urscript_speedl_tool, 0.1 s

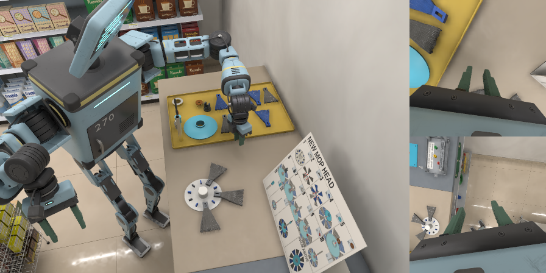R -385 717 370, 17 94 -30, -86 0 -51, 60. L 95 995 911, 1 100 0, 50 0 -87, 26. Base. Camera 1073, -4 73 69, 100 5 0

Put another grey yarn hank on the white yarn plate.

speedl(in_tool([0.000, 0.000, 0.000, 0.00, 0.00, 0.00]), a=5) # right
rq_move(115) # right
speedl(in_tool([0.237, -0.147, 0.000, -0.01, 0.03, -0.68]), a=5) # left
rq_move(194) # left
set_base([0.000, 0.000, 0.00])
